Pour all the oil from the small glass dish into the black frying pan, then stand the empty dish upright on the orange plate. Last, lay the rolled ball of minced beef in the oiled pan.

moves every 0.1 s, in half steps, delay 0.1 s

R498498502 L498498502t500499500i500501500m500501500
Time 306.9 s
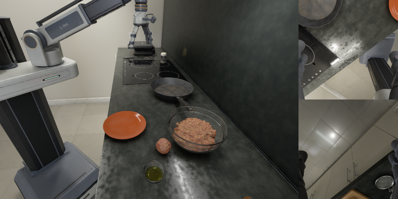C532 R391543278499600500559501581126t500425646i512574647m488574647e378491297 L489535453500600501442501419126t500575645i512426647m488426647e466485453

L499500496t500491500i500509500m500509500
L500504488498498498500t500488500i500512500m500512500
L501510472499496496500t500489500i500511500m500511500
R498498500 L502518456500494492500t500492502i500505502m500505502
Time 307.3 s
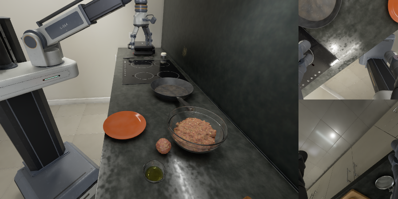C532 R391543279499600500559501581126t500425646i512574647m488574647e378491297 L489537450501600500443501418109t500564646i512438647m488438647e466486451

L506526436498494489500t500502500i500502500m500502500
L509534420496492487500t500501499
L511540410497490485500t500500499
L510542406497488483500t500491501i500505501m500505501
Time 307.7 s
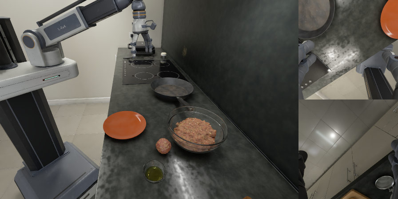C532 R391543278499600500559501581126t500425646i512574647m488574647e378491297 L492544434511599499448505414106t500563646i512440647m488440647e462493438

L510542404495488483500t500477501i500517501m500517501
L510542402495490483500t500494500i500504500m500504500
L510544402495490483500t500507499i500495499m500495499
L510544404495490483500
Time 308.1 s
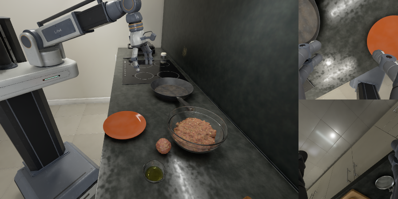C532 R391543278499600500559501581126t500425646i512574647m488574647e378491297 L495554412523597498457508410090t500553647i512446648m488446648e458502421

L510542406495490483500i500493499m500493499
L510542404493490482500t500503499
L510542404493490482500
L510542404493490482500
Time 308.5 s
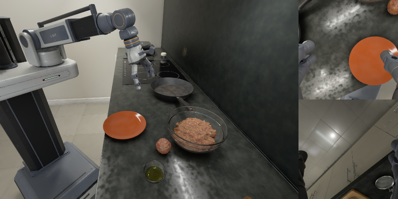C532 R391543278499600500559501581126t500425646i512574647m488574647e378491297 L498565388537593497466510406104t500561646i512440647m488440647e454512404

L510542404493490484500
L510544404493490484500
L510544404493490482500
L510544404493490482500
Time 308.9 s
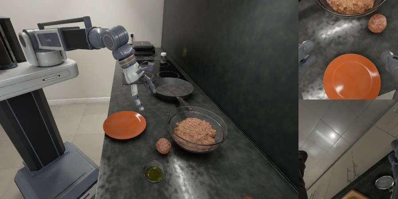C532 R391543278499600500559501581126t500425646i512574647m488574647e378491297 L501574369547588496474510404104t500561646i512440647m488440647e452523386

L510542404491490484500
L512542407491492484500
L512544407491492484500
L510544404491492484500
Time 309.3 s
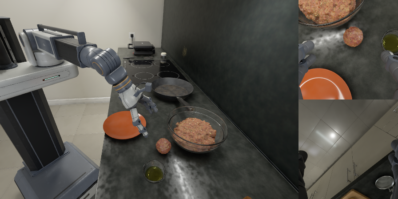C532 R391543278499600500559501581126t500425646i512574647m488574647e378491297 L504584348558582494482506402104t500561646i512440647m488440647e450534368

L510542406491492484500
L511540410491492484500
L509536420492494486500
L506530434494494489500
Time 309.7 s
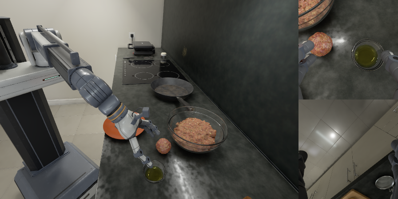C532 R391543278499600500559501581126t500425646i512574647m488574647e378491297 L507594326567574493488502401104t500561646i512440647m488440647e449546351

L505520454496496491500
L503510472495498493500
L501504486
hold
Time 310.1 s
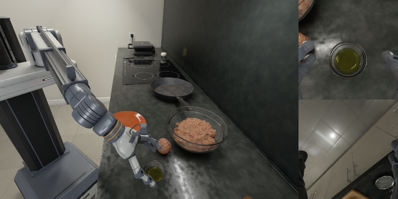C532 R391543278499600500559501581126t500425646i512574647m488574647e378491297 L508597320571571493490500400104t500561646i512440647m488440647e449551344

hold
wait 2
L499496504
L499494506
hold
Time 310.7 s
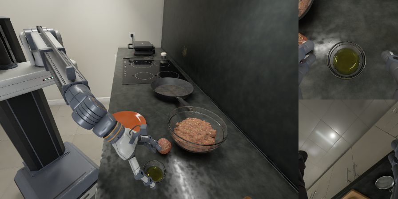C532 R391543278499600500559501581126t500425646i512574647m488574647e378491297 L508597321570571493490500400104t500561646i512440647m488440647e449551344

L498494502
hold
hold
L499502504t500495500i500503500m500503500
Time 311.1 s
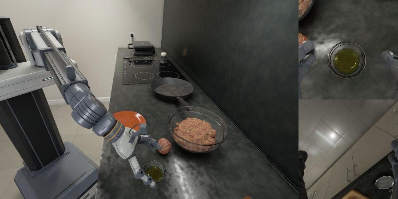C532 R391543278499600500559501581126t500425646i512574647m488574647e378491297 L508596321570571493490500400104t500561646i512440647m488440647e449551344

L499508504t500493500i500504500m500504500
L500518502i500504500m500504500
L500528502t500498500i500505500m500505500
L500532502t500499500i500505500m500505500
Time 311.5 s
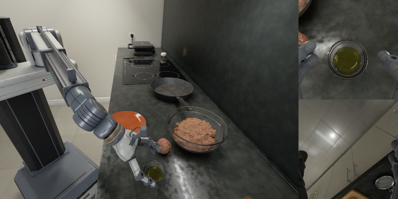C532 R391543278499600500559501581126t500425646i512574647m488574647e378491297 L508601321570571493490500400094t500555646i512444647m488444647e449555344

L498530502i500505500m500505500
L498522502t500498500i500505500m500505500
L498512502t500497500i500505500m500505500
Lt500497500i500505500m500505500
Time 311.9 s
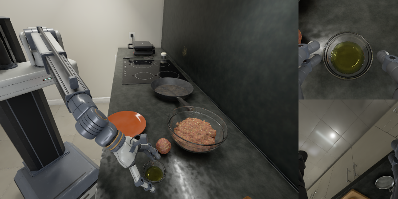C532 R391543278499600500559501581126t500425646i512574647m488574647e378491297 L508606321571571493490500400086t500554646i512450647m488450647e449559344

Lt500497500i500505500m500505500
Lt500497500i500505500m500505500
Lt500496500i500505500m500505500
Lt500496500i500505500m500505500
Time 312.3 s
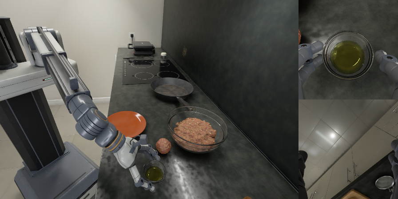C532 R391543278499600500559501581126t500425646i512574647m488574647e378491297 L508606321570571493490500400077t500550646i512456647m488456647e449559344

Lt500496500i500505500m500505500
Lt500496500i500505500m500505500
Lt500496500i500505500m500505500
Lt500501500i500499500m500505500
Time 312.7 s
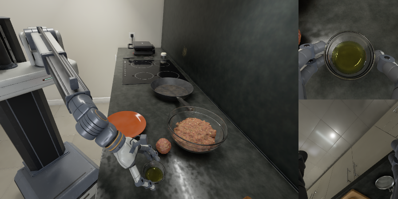C532 R391543278499600500559501581126t500425646i512574647m488574647e378491297 L508606321570571493490500400070t500547646i512459647m488461647e449559344

Lm500505500
Lt500497500i500502500m500501500
Lt500490499i500507499m500504499
L500496502t500484499i500511499m500508499
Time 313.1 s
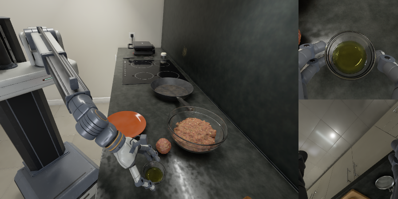C532 R391543278499600500559501581126t500425646i512574647m488574647e378491297 L508606321570571493490500400068t500546645i512459647m488463647e449559344

L500490502t500485499i500511499m500510499
L500480502t500485499i500513499m500511499
L498464502
L498450502m500511498
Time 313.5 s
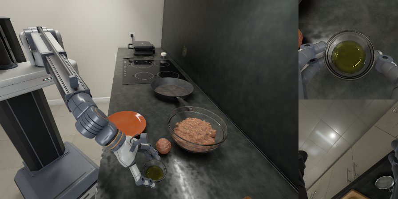C532 R391543278499600500559501581126t500425646i512574647m488574647e378491297 L508603321570571493490500400065t500544645i512460647m488464647e449556344

L498444502
L500448502
L500460502
L500474502
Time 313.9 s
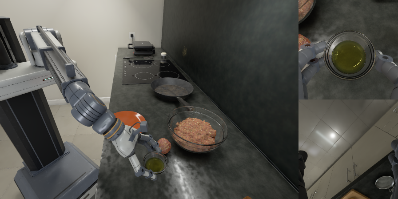C532 R391543278499600500559501581126t500425646i512574647m488574647e378491297 L508593321570571493490500400065t500544645i512460647m488464647e449548344

L500486502
hold
L498496502
hold
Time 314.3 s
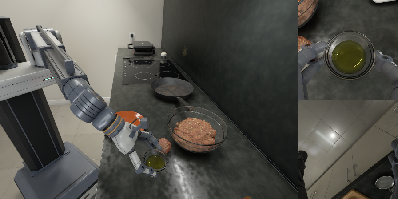C532 R391543278499600500559501581126t500425646i512574647m488574647e378491297 L508592321570571493490500400065t500544645i512460647m488464647e449547344

hold
hold
L500490502
L500480502
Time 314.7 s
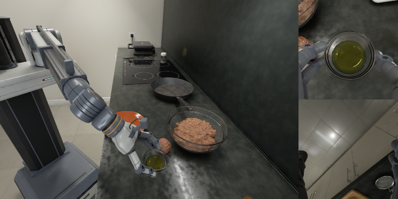C532 R391543278499600500559501581126t500425646i512574647m488574647e378491297 L508591321570571493490500400065t500544645i512460647m488464647e449546344

L499464506
L500450512500502500500
L503440529500504500500
L507438550500506500500
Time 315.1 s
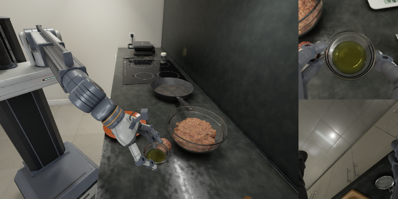C532 R391543278499600500559501581126t500425646i512574647m488574647e378491297 L508582324570571492489500401065t500544645i512460647m488464647e449538348

L510448575500510500500
L514464598500514500500
L516478609500514500500
L517484613498514500500
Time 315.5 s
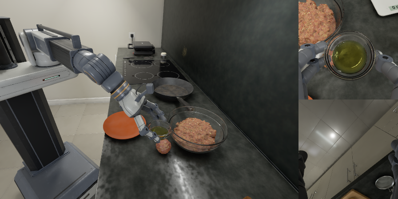C532 R391543278499600500559501581126t500425646i512574647m488574647e378491297 L512574346569571485478500402065t500544645i512460647m488464647e451532368

L517488613498514500500
L515490613500514498500
L516492611500516498500
L518496611500516500500
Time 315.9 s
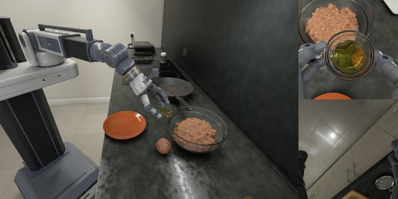C532 R391543278499600500559501581126t500425646i512574647m488574647e378491297 L515573367567570477468500405065t500544645i512460647m488464647e453531394

L517498613500514500500
L517498613502514500500
L516500611502514500500
L516502611500516498500
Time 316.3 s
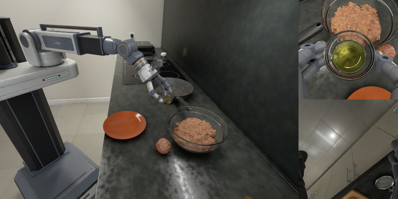C532 R391543278499600500559501581126t500425646i512574647m488574647e378491297 L519573391564571470458500409065t500544645i512460647m488464647e457531418

L518506611500516498500
L518508611500514500500
L516510611500514500500
L516512611500516500500
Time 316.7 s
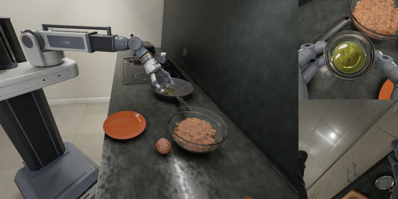C532 R391543278499600500559501581126t500425646i512574647m488574647e378491297 L523576415560570463448500415065t500544645i512460647m488464647e461533441

L516514611502516500500
L516516609502514500500
L516518609500514500500
L518520609500514498500
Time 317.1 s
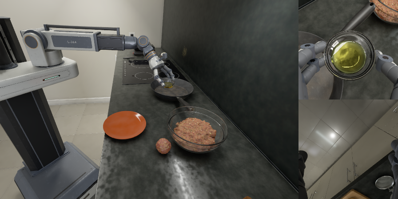C532 R391543278499600500559501581126t500425646i512574647m488574647e378491297 L527580442555571455437500422065t500544645i512460647m488464647e468536463

L516522609500514498500
L516526607502514500500
L516526607502514500500
L515528603500514500500
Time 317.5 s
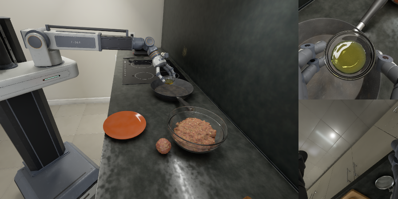C532 R391543278499600500559501581126t500425646i512574647m488574647e378491297 L531586465550571450429500430065t500544645i512460647m488464647e476541486

L513526594500514500500
L511522583500512500500
L510518567500508500500
L507514550502506500500
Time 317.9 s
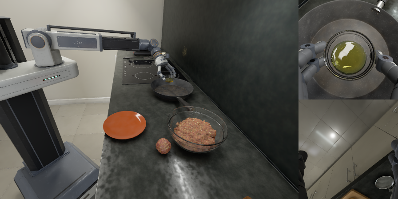C532 R391543279499600500559501581126t500425646i512574647m488574647e378491297 L534591480546570446424500435065t500544645i512460647m488464647e483546504

L504508533502504500500
L502502521500502500500
L500498510
hold
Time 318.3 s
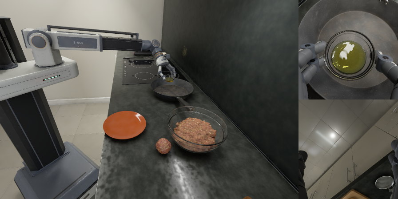C532 R391543279499600500559501581126t500425646i512574647m488574647e378491297 L535593485544571445422500437065t500544645i512460647m488464647e485548509

hold
hold
hold
L496496497
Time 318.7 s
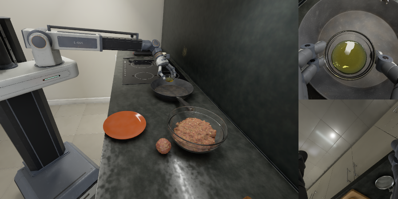C532 R391543279499600500559501581126t500425646i512574647m488574647e378491297 L535593485544571445422500437065t500544645i512460647m488464647e485548509

hold
hold
hold
hold
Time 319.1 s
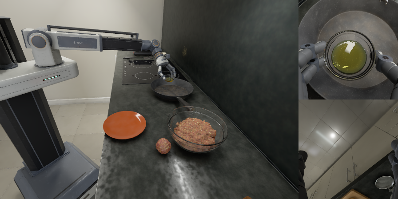C532 R391543279499600500559501581126t500425646i512574647m488574647e378491297 L535593485544571445422500437065t500544645i512460647m488464647e485548508

hold
hold
hold
hold
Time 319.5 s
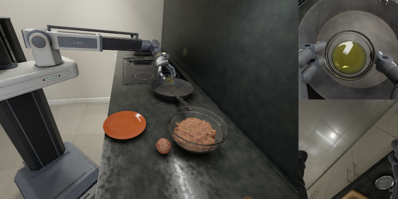C532 R391543279499600500559501581126t500425646i512574647m488574647e378491297 L535593485544571445422500437065t500544645i512460647m488464647e485548508

L498502500506502501500
L498508498511504504500
L501512494521506506500
L501512492527506507500
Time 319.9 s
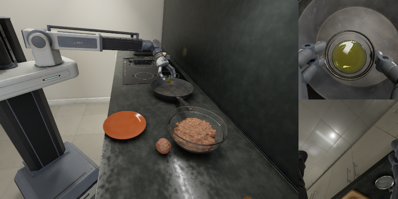C532 R391543279499600500559501581126t500425646i512574647m488574647e378491297 L535596484540578452420504440065t500544645i512460647m488464647e487547505

L503510493533506510500
L503510493535506511500
L504508491535508509500
L504504491535508509500
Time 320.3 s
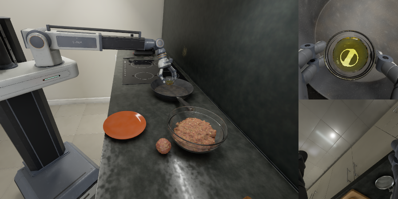C532 R391543279499600500559501581126t500425646i512574647m488574647e378491297 L536599483532591472417513446065t500544645i512460647m488464647e491543494

L504502491535508509500
L502502490535508509500
L502500490533506508500
L503496493531506506500
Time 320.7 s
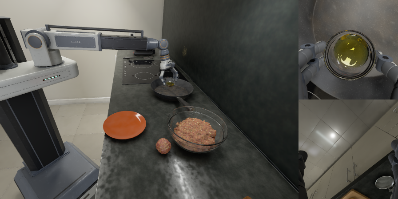C532 R391543278499600500559501581126t500425646i512574647m488574647e378491297 L537600482526596492413520454065t500544645i512460647m488464647e496540482

L503494493532506504500
L501492492530506504500
L500492490529506506500
L500490490529506506500
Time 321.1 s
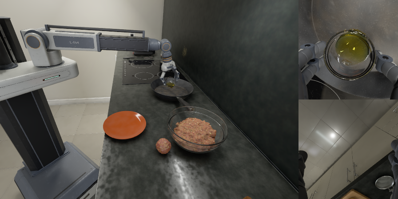C532 R391543278499600500559501581126t500425646i512574647m488574647e378491297 L537599481523597513411526463065t500544645i512460647m488464647e499539470

L502490490530506504500
L502490490530506504500
L500492490530506504500
L500492490532506504500
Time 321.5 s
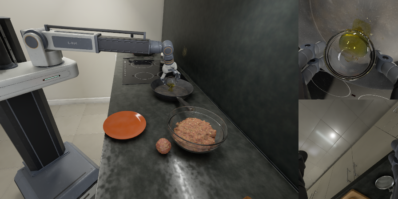C532 R391543278499600500559501581126t500425646i512574647m488574647e378491297 L538597479521592534408530474065t500544645i512460647m488464647e500541458

L498490487534506504500
L499490486534508502500
L501492486535508500500
L501492486536508503500
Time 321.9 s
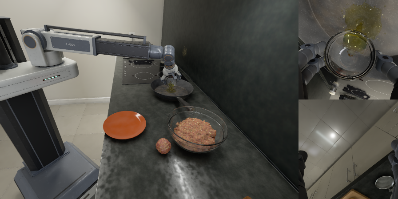C532 R391543278499600500559501581126t500425646i512574647m488574647e378491297 L538596477522581555407534487065t500544645i512460647m488464647e500545445

L499490486536506503500
L498490487535506500500
L498488487533506500500
L498484487529506499500
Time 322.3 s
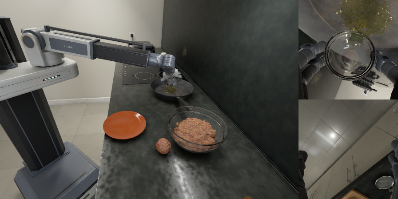C532 R391543278499600500559501581126t500425646i512574647m488574647e378491297 L539593474524562575406534502065t500544645i512460647m488464647e499552433

L498484491522504500500
L497484495514504499500
L498488498508502500500
hold
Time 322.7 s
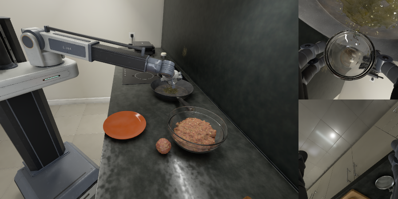C532 R391543278499600500559501581126t500425646i512574647m488574647e378491297 L539591473526555580406534507065t500544645i512460647m488464647e498554428

hold
hold
hold
hold
